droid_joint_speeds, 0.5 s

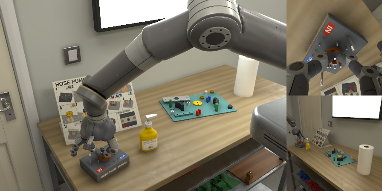R joints -81 62 -35 82 14 49 -17, 451 521 913, 21 -7 -97, 67 73 9, 2, tips 0 -13 175, 30 95 176, 0 13 178, -30 95 177. Torso joints 875. Base. Camera -308 716 1535, 80 -38 -46, -44 -90 -1

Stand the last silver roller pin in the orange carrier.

[-0.02, -0.09, -0.04, 0.03, -0.06, 0.08, 0.00, 0.82, 0.000, -0.027, 0.000, 0.000, 0.033, -0.018, 0.000, 0.024, 0.001, 0.000, 0.034, -0.018, 0.000, 0.000, 0.000, 0.000]
